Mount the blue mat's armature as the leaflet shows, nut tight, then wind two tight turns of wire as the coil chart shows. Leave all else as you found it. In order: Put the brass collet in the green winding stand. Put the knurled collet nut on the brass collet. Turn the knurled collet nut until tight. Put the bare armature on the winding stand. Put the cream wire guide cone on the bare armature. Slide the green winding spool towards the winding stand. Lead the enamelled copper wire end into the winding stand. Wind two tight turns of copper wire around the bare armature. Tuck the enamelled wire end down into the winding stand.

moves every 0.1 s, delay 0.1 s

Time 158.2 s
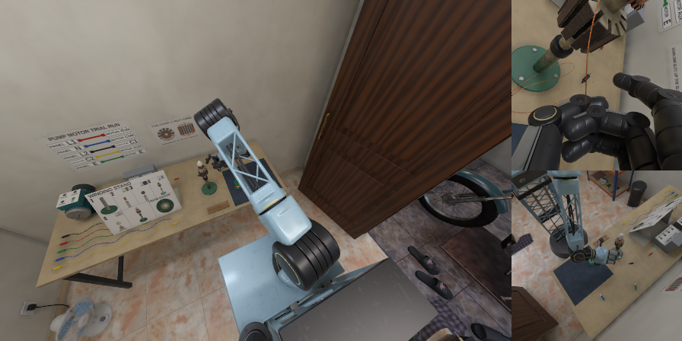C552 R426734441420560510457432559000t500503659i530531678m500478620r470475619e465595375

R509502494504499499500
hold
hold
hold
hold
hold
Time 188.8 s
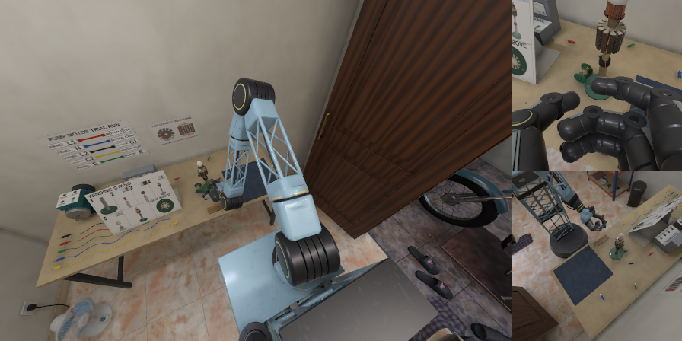C552 R436725390442557558568494573000t500462670i530504658m500475619r470475619e501579387

R516497518501482496500i500509505
R516497518501482496500i500508504
R516497518501482496500i500506504
R516497518501482496500i500504503
R515498516501483497500i500503503
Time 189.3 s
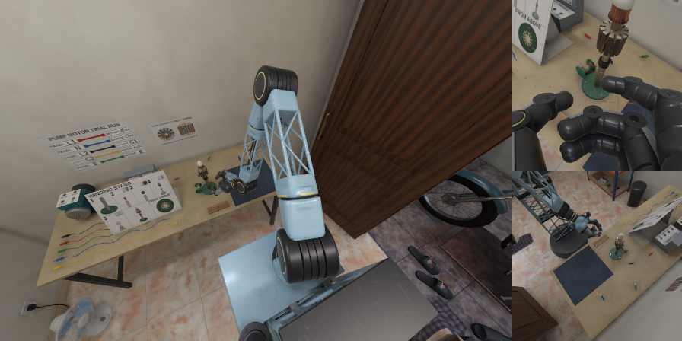C551 R444724399431560539541487591000t500455670i530515665m500475619r470475619e519571386

R510498511501489498500i500502503
Ri500502503
Ri500502503
Ri500503503
R499501501i500503503
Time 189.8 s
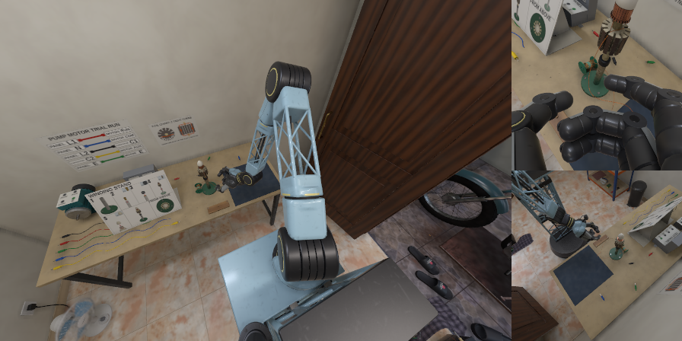C551 R446723402428561533532486594000t500455670i530519669m500475619r470475619e525569386

R489508504500504497500i500503503
R477516508501508493500i500503503
R472520510501510492500i500503503e440505492
R475519510501510492500i500504502e444506491
R481516510i500504502e461509495
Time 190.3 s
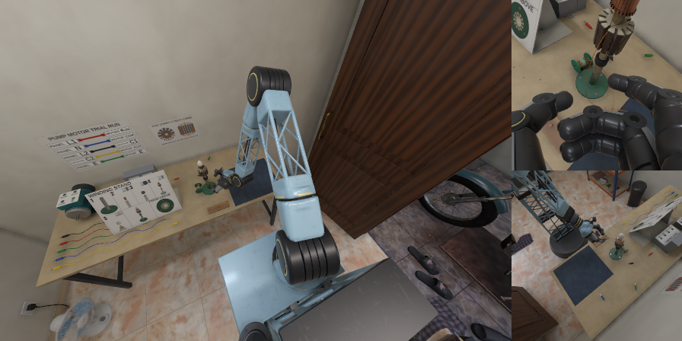C552 R436731406439567542541482589000t500455670i530523674m500475619r470475619e505572384

R485515510i500504502e477512500
R487514510i500503502e486514503
R488513509i500503502e490515504
R489513508i500503502e491514504
R489512508i500503502e491513503
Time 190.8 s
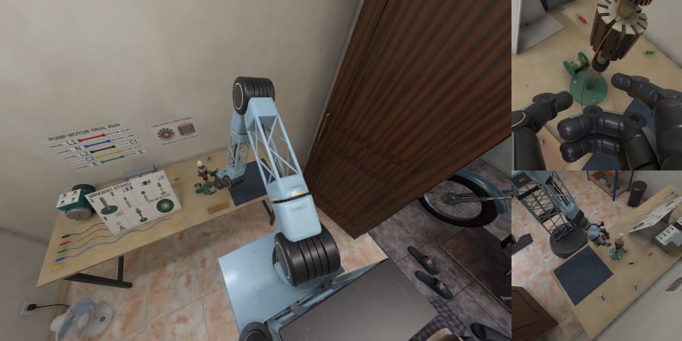C551 R429739411441568543542481589000t500455670i530528676m500475619r470475619e497580385

R493508505e494509502
Ri500501501e498503500
hold
hold
hold
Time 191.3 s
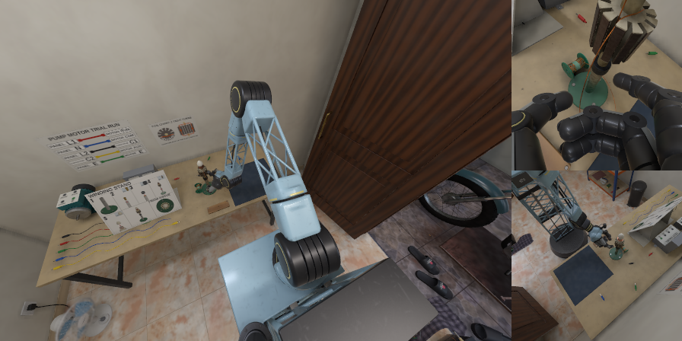C551 R427741412441568543542481588000t500455670i530531678m500475619r470475619e495582386

hold
Rt500515499i500494501
Ri500491499
Rt500517498i500490498
Rt500517497i500490497
Rt500516496i500491498
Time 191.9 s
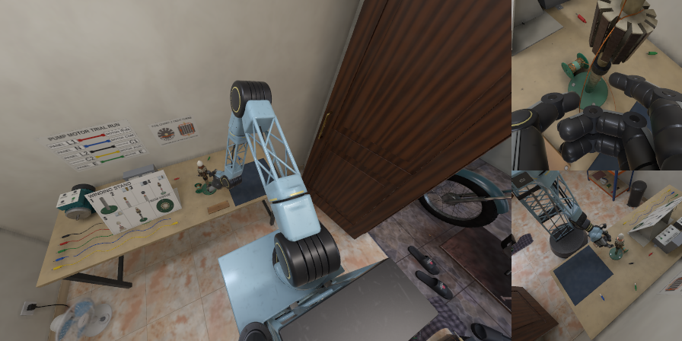C552 R427741412441568543542481588000t500469668i530522677m500475619r470475619e495582386

Rt500516496i500492498
Rt500516495i500492499
Rt500516494i500492498
Rt500515494i500492498
Rt500515493i500492498
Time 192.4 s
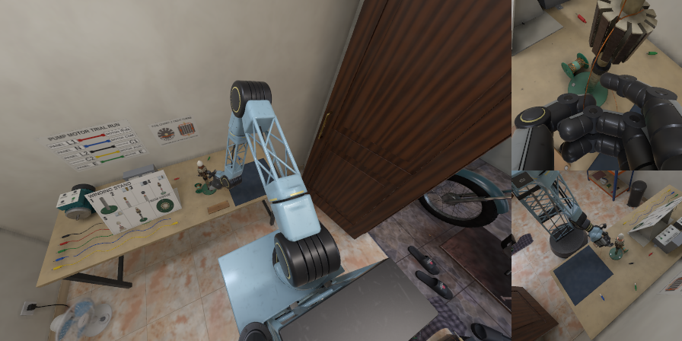C552 R427741412441568543542481588000t500492662i530510674m500475619r470475619e495582386

Rt500514492i500493498
Rt500514492
Rt500514491
Rt500514491
R499500495503497498500t500513491
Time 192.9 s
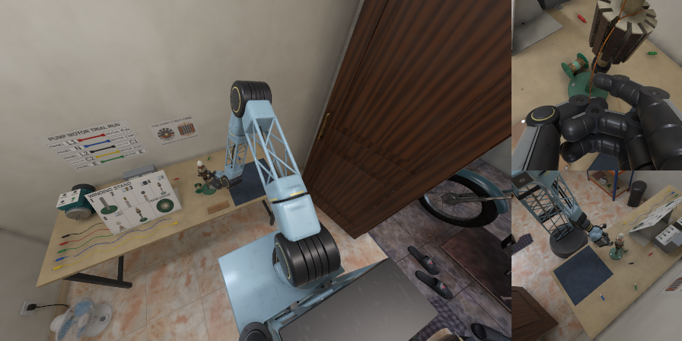C552 R427741412441568543542481588000t500504657i530502672m500478619r470475619e495582386

R498501491505495496500t500513490
R498501492504496497500t500513490
Rt500513490m500496500
Rt500513490
Rt500513490
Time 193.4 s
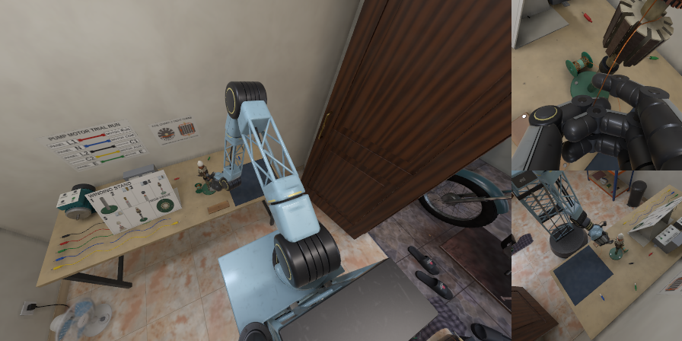C552 R426741409441568544537475589000t500506656i530502672m500479619r470475619e491581384

Rt500513490
Rm500495499
hold
Rm500495499
hold
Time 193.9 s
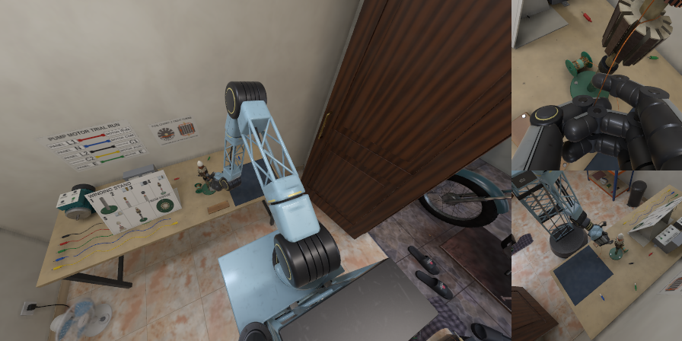C552 R426741409441568544537475589000t500507657i530502672m500480619r470475619e491581384

hold
hold
hold
R502502499495506504500
R504503499490512508500
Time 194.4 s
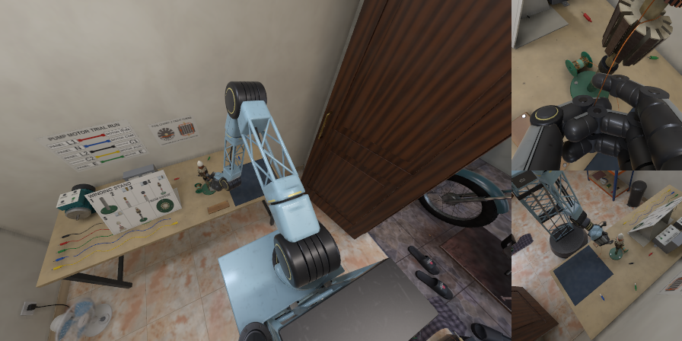C551 R426741409441568544538476589000t500507657i530502672m500480619r470475619e493582385

R506504500487515510500
R505504500488514509500
R503503500493508506500
Rt500512491
hold
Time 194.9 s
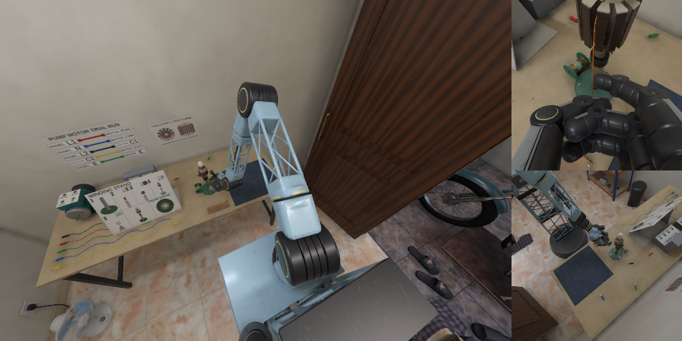C552 R428743409441568544558498581000t500507657i530502672m500480619r470475619e502586390

R500500500500500500500
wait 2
Ri500494496m500495499
Ri500490494
Ri500490494
Ri500490494
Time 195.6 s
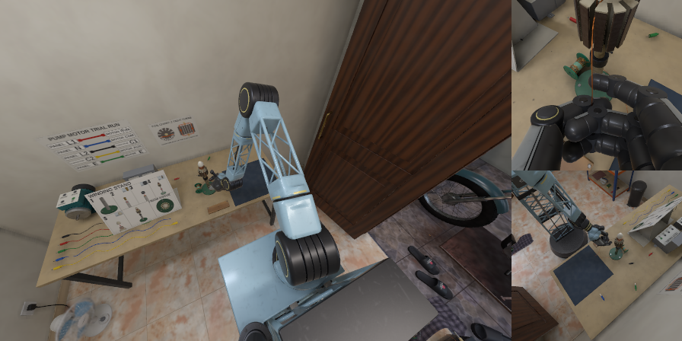C552 R428743409441568544558498581000t500507657i530494667m500480619r470475619e502585390

Ri500491493
Ri500491493
Ri500491493
Ri500493494
Ri500495495
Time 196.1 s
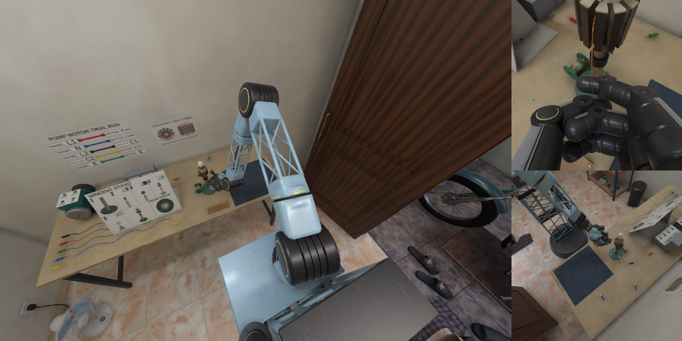C552 R428743409441568544558498581000t500507657i530482658m500480619r470475619e502585390

Ri500497496
Ri500498496
Rt500512491i500498496
hold
Rt500510492i500499496m500495499
Rt500509493i500499496
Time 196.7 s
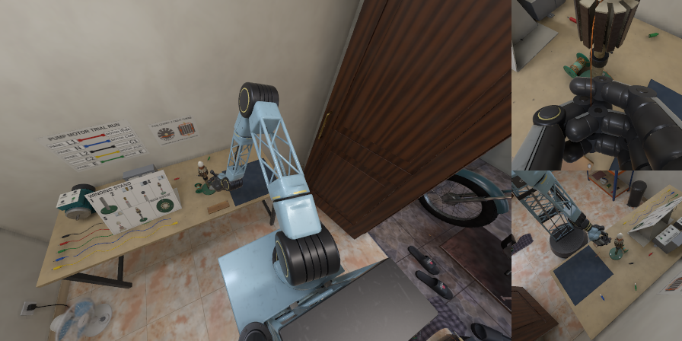C552 R428743409441568544558498581000t500508656i530478652m500481619r470475619e502585390

Ri500499496m500495499
Ri500499496
Ri500498496
Rt500509493i500499496
Ri500499496
Ri500499496
R501500499t500510492i500499496
Ri500499496
Ri500499496
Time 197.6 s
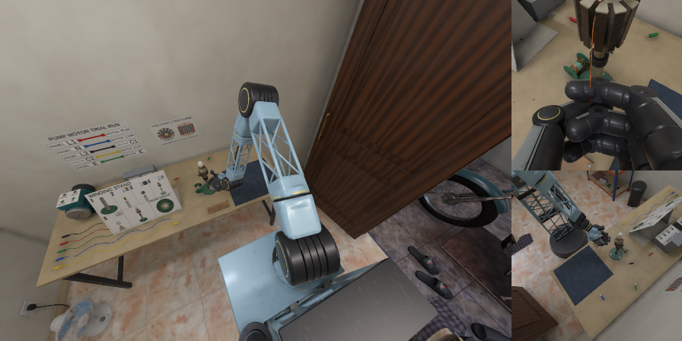C552 R428743409441568544558498581000t500508656i530476641m500481619r470475619e502585390

Rt500509493i500499496
Rt500508493i500499496
Ri500499496m500495499
Ri500499496
Ri500499496
Rt500509493i500499496
Ri500499496
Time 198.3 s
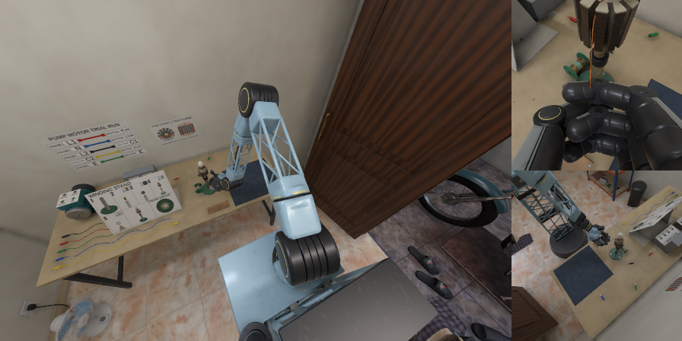C552 R428743409441568544558498581000t500509656i530475635m500481619r470475619e502585390

Ri500499496
Ri500499496
Ri500500496
Ri500500496
R500500500i500500496
R494506498504505502500i500499496
R487513496508512503500i500499496
R483519493506516503500i500500496
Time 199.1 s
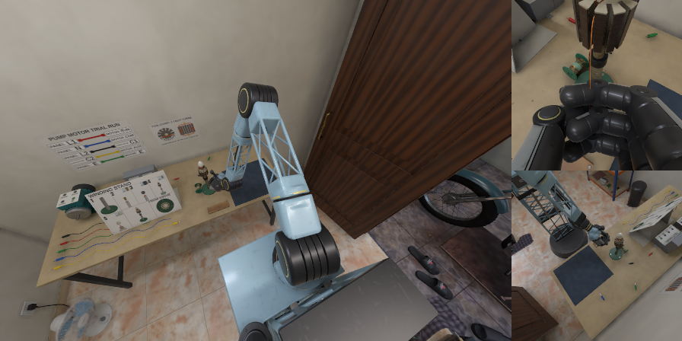C552 R426744409443566549562496578000t500509657i530475629m500482619r470475619e495590389

R484521492501518504500i500500496
R488525492498515504500i500500496
R490530493497511504500
R491532497498507503500
R492531502500505501500
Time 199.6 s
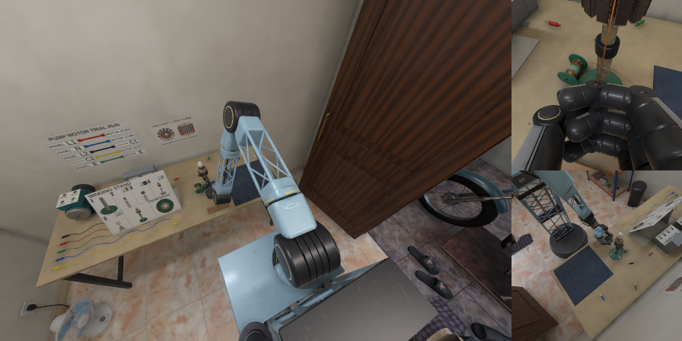C551 R420757406453563561580501560000t500509657i530475624m500481619r470475619e485608390

R494528510502502498500
R496525517503500496500
R497519519502499493500
R497513518500498491500m500495499
R495508515500498493500
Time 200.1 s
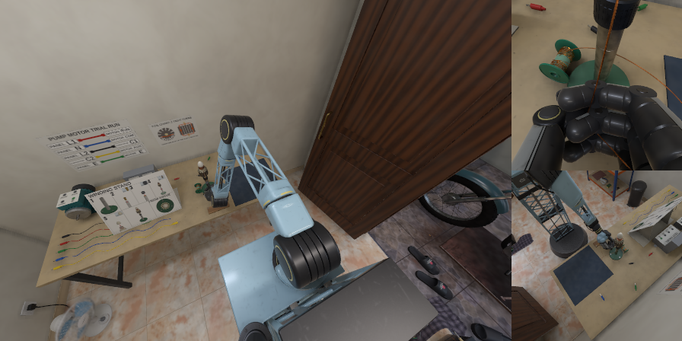C552 R417770413458565564580494559000t500509657i530475624m500482618r470475619e478616389

R495505510
hold
R500500501
hold
hold
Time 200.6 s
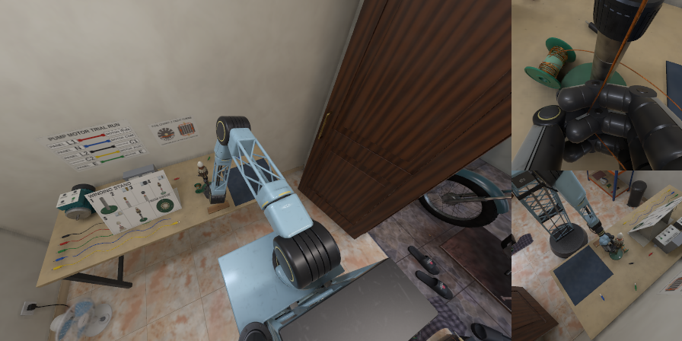C551 R415772417460567563579490560000t500509657i530475624m500482618r470475619e477616388

R499501502
hold
R499501501
hold
hold
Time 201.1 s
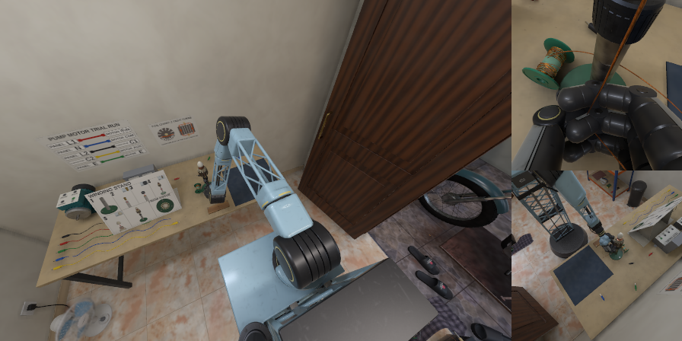C551 R415772418460567563579490560000t500509657i530475623m500482618r470475619e477616388

R500501500
hold
hold
hold
R503501503503494497500
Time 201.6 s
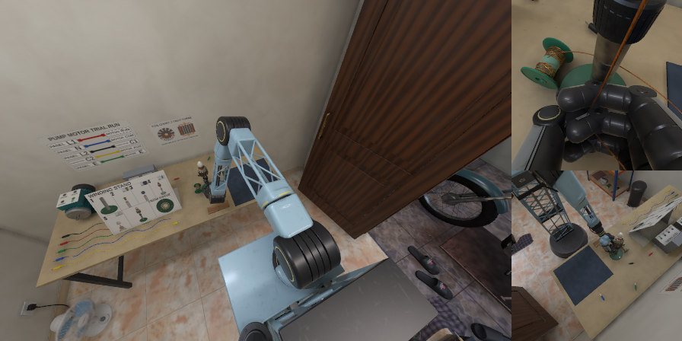C551 R415772418460567563579490560000t500509657i530475623m500482618r470475619e477617388

R507501506506488495500
R509500509508482494500
R510500512510478493500
R509500515512477493500
R506499516513476494500
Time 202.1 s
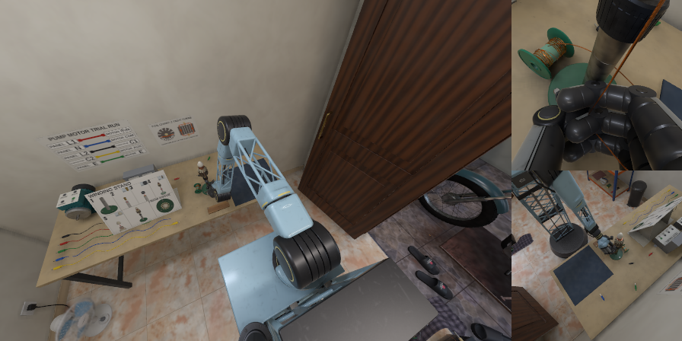C551 R418772422450563559558474577000t500509657i530475623m500482618r470475619e479616389

R504499517514476495500
R504498517513476496500
R505498513509476496500
R507498509505475496500e517497507
R511495510504474496500
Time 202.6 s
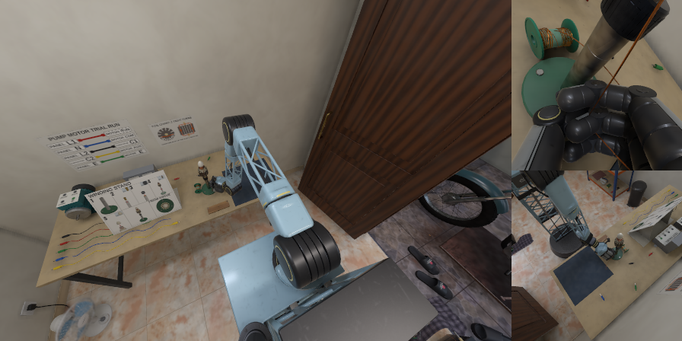C551 R420770429432557545518453586000t500509657i530475623m500482618r470475619e485616392

R513492512504474495500
R514488516506474495500
R511486519509474495500
R508484521511475495500
R504483523512476496500
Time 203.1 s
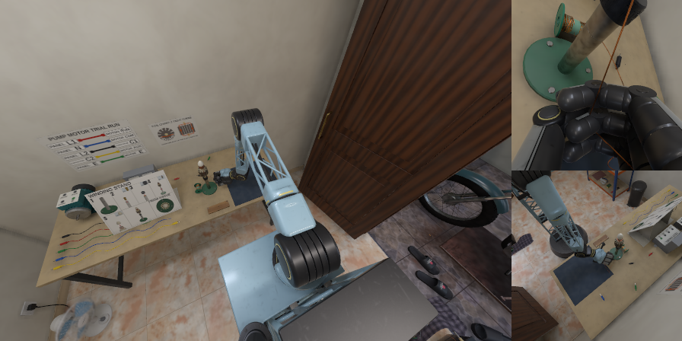C551 R425765436423561518474443578000t500509657i530475623m500482618r470475619e492611394

R501487517508484497500
R501495507503493499500
hold
hold
R501500501
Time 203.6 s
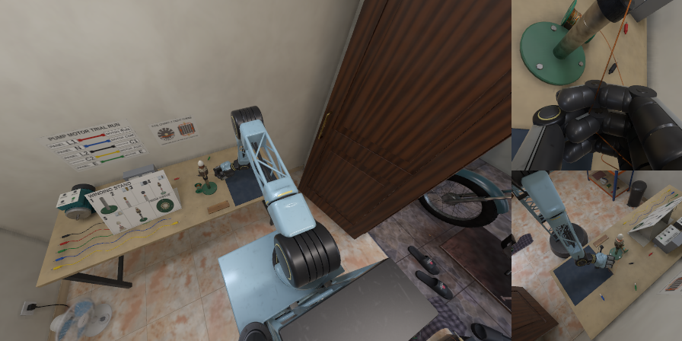C551 R425760441422562510458437566000t500509657i530475623m500482618r470475619e491610394

hold
hold
hold
hold
R492495510507491500500
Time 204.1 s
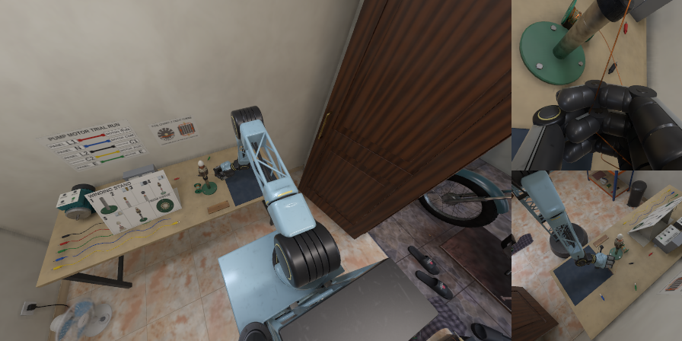C551 R426760442422562510458437566000t500509657i530475623m500482618r470475619e491610394

R484489519514483499500
R479487521516479499500
R477487518516479499500
R475488515517481500500
R472489512517482500500
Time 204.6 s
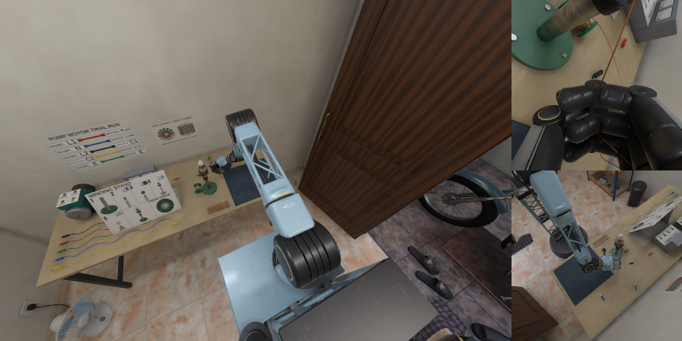C551 R414754450421562500441424528000t500509657i530475623m500482618r470475619e484614391

R471489510517482500500
R470487508518482501500
R471486506519483501500
R472485504519483501500
R474482504520484500500
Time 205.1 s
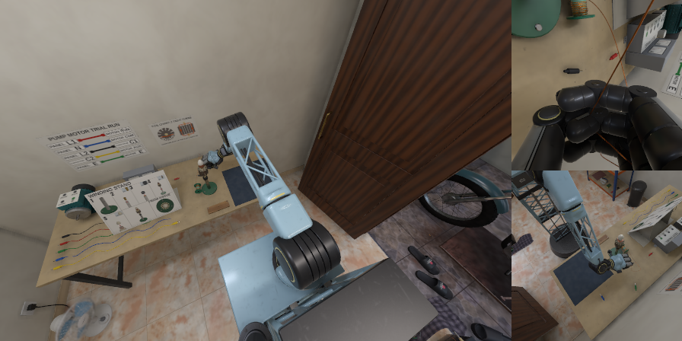C551 R399747454422562495440422481000t500509657i530475623m500482618r470475619e477615388

R477480503522485499500
R478478500523487499500
R479480497522489499500
R486487497513494499500
R495495498504498499500
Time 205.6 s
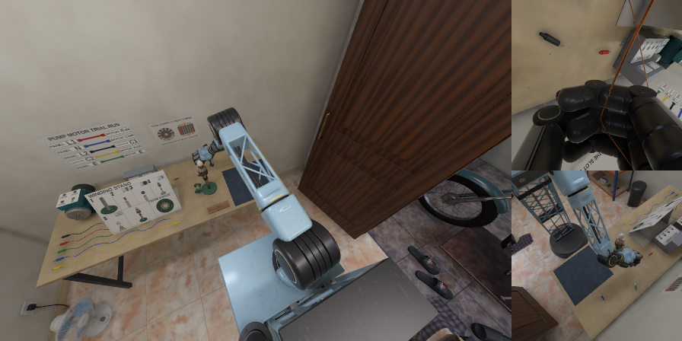C551 R388738454423564501447438443000t500509657i530475623m500482618r470475619e471606383

R500499500
hold
hold
hold
hold
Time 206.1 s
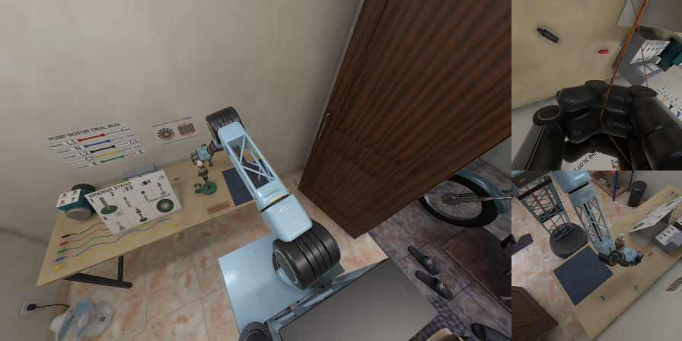C551 R388737453424564501447438442000t500509657i530475623m500482618r470475619e471606382

hold
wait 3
R500500500
R499500502
R498500504
R497500505
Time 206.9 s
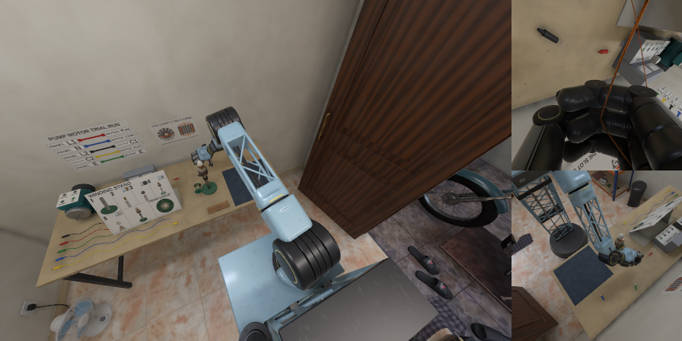C551 R388738454424564501447438442000t500509657i530475623m500482618r470475619e470607383

R497500505
R497500505
R497500505
R497500505
R497501505
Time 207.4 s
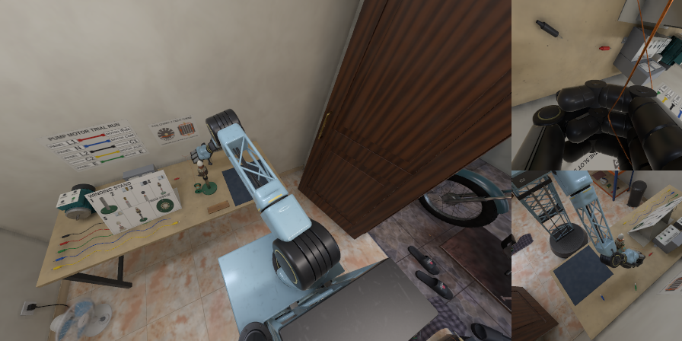C552 R386738457424565501447438442000t500509657i530475623m500482618r470475619e470609383

R497500505
R497500504
R497500504
R497500505
R497500505
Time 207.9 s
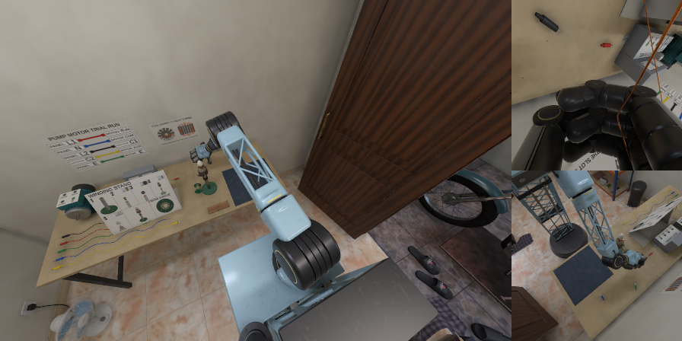C551 R384738459424565501447438442000t500509657i530475623m500482618r470475619e469612383

R498500505
R497500505
R497500505
hold
hold
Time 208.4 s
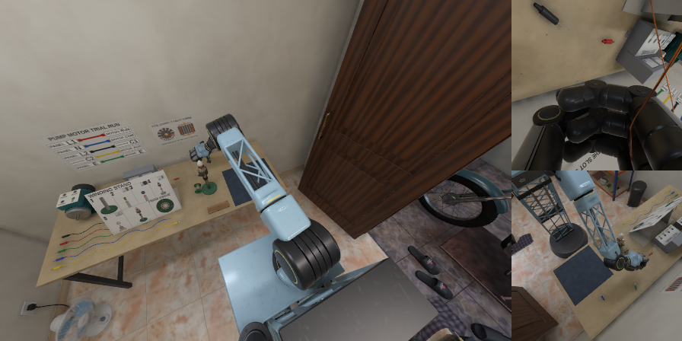C552 R383738462424565501447438442000t500509657i530475623m500482618r470475619e469615383

hold
hold
R497497500509491500500
R494493499518482500500
R493491497521479500500
